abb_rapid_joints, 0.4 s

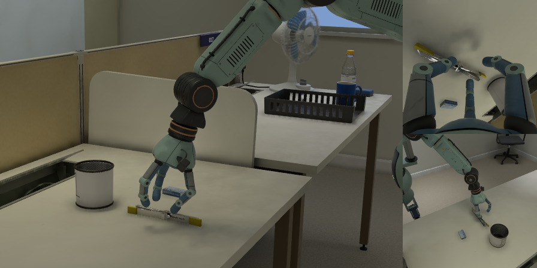R joints -40 59 73 -16 27 45, 507 441 47, 25 15 -96, 96 11 27, 55, tips 0 -36 147, 30 18 146, -30 18 146. Torso joints 291. Camera -117 1604 511, 40 -89 -23, -91 -42 2
MoveAbsJ [-40.4,59.1,73.1,-15.9,26.5,45.4], vmax, fine, tool0;
g_MoveTo 55.2;
Set_thumb [0.0,-36.3,146.6];
Set_index [30.5,17.7,146.1];
Set_middle [-30.4,17.7,146.1];
Set_torso [290.5];

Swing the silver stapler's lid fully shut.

MoveAbsJ [-40.7,60.2,72.6,-16.4,26.0,46.2], vmax, fine, tool0;
g_MoveTo 55.7;
Set_thumb [0.0,-36.4,145.9];
Set_index [30.8,17.8,146.2];
Set_middle [-30.7,17.9,146.2];
